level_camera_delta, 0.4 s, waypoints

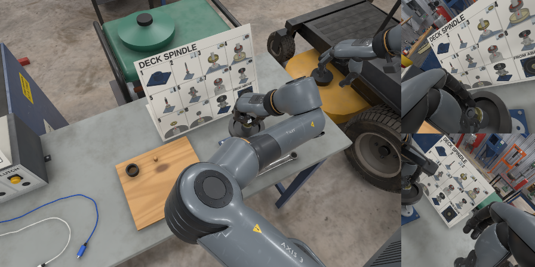R 365 538 516, 0 100 1, -73 -1 69, 44, tips 17 17 123, 26 77 125, 6 77 125, -13 40 67. L 133 634 440, -1 100 0, 84 1 -54, 16, tips 17 -26 123, 25 -59 125, 6 -57 125, -13 -40 67. Base. Camera 822, -1 85 52, 100 1 0

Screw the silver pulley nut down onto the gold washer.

R499499499500500500499t500500500i500499500m500500500r500500500 L499502498498579499484t501482496i499509497m500506497r500500497 B500500500
